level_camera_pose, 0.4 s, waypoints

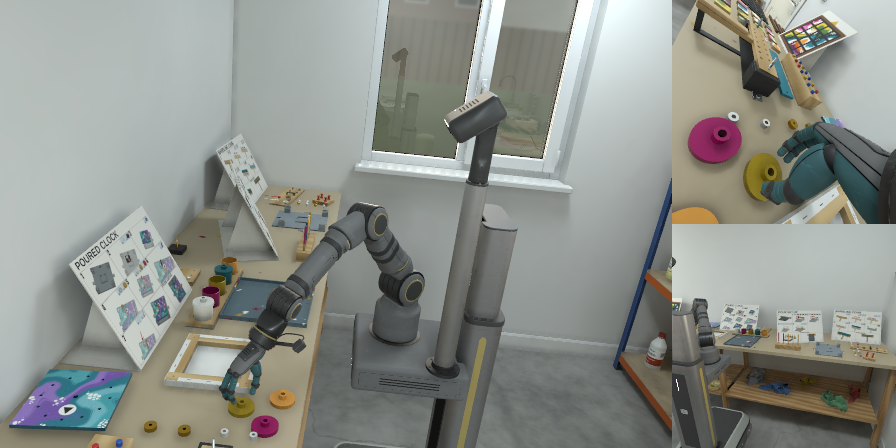R -134 766 979, 0 100 0, -76 0 -65, 36, tips 13 15 104, 17 64 105, 4 64 105. Base. Camera 1625, 3 34 94, 100 -9 0
R467691495500600500424500435036t500500500i500500500m500500500 B500500500

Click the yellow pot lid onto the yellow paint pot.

R466696495500600501424500435035t500501500i500499500m500498500
